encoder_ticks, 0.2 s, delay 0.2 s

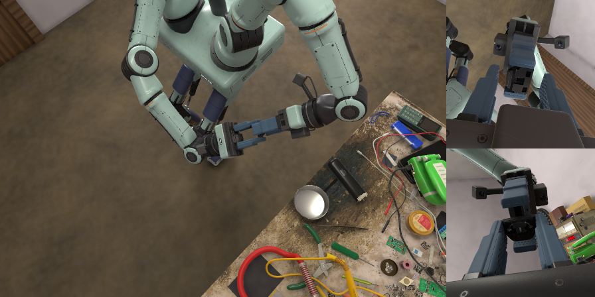R joints -30 98 35 60 69 81 57, 107 400 148, -54 57 62, 54 80 -26, 36. L joints 63 -1 -21 118 42 87 -44, 98 411 161, 54 -57 -62, 65 -19 74, 50. Torso joints 253. Camera 405 608 899, -25 -29 -92, -71 71 -4
1707,3162,2444,2731,2827,2970,2694,36,2762,2041,1805,3395,2520,3032,1544,50,253

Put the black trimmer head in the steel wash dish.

1706,3162,2444,2731,2828,2970,2694,26,2761,2041,1806,3399,2522,3026,1544,18,253
